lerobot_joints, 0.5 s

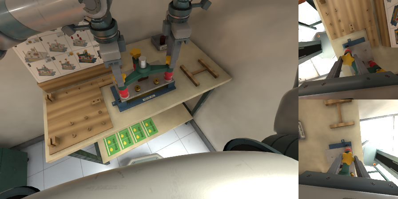R joints 110 42 -100 119 104 -87 167, 514 -187 189, 0 0 -100, -100 4 0, 47. L joints 91 21 -75 120 98 -103 -165, 459 34 188, 0 0 -100, 100 8 0, 47. Torso joints 689. Base. Camera 123 -15 549, 52 -10 -85, -20 -98 0
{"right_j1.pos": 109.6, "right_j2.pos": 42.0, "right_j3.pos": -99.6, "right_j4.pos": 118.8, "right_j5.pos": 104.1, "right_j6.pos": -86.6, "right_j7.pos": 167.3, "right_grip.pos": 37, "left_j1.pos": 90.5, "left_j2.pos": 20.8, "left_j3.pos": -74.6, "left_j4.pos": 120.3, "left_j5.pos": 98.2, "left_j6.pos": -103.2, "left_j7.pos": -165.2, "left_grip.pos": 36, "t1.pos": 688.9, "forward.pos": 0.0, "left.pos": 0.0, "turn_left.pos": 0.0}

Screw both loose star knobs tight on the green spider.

{"right_j1.pos": 109.3, "right_j2.pos": 42.1, "right_j3.pos": -99.3, "right_j4.pos": 118.8, "right_j5.pos": 104.1, "right_j6.pos": -86.7, "right_j7.pos": 164.8, "right_grip.pos": 49, "left_j1.pos": 91.1, "left_j2.pos": 20.9, "left_j3.pos": -75.3, "left_j4.pos": 120.3, "left_j5.pos": 98.5, "left_j6.pos": -102.6, "left_j7.pos": -162.7, "left_grip.pos": 49, "t1.pos": 688.8, "forward.pos": 0.1, "left.pos": 0.0, "turn_left.pos": 0.0}
